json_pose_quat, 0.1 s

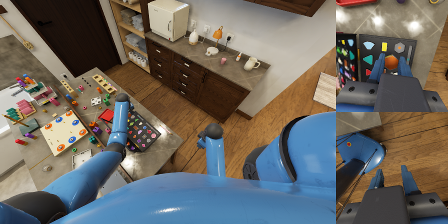R 294 -259 158, 8 -2 -100, 57 -82 6, 42. L 624 193 102, 16 11 -98, 54 -84 -1, 32. Base. Camera 98 -13 890, 53 -10 -84, -18 -98 0
{"right": {"position": [0.294, -0.259, 0.158], "rotation": [0.021, 0.953, 0.301, 0.034], "gripper": 0.042}, "left": {"position": [0.624, 0.193, 0.102], "rotation": [0.031, -0.955, -0.280, -0.092], "gripper": 0.032}, "base": [0.000, 0.000, 0.000]}

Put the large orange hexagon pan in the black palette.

{"right": {"position": [0.295, -0.258, 0.158]}, "left": {"position": [0.649, 0.187, 0.075], "rotation": [0.030, -0.944, -0.313, -0.098], "gripper": 0.029}}
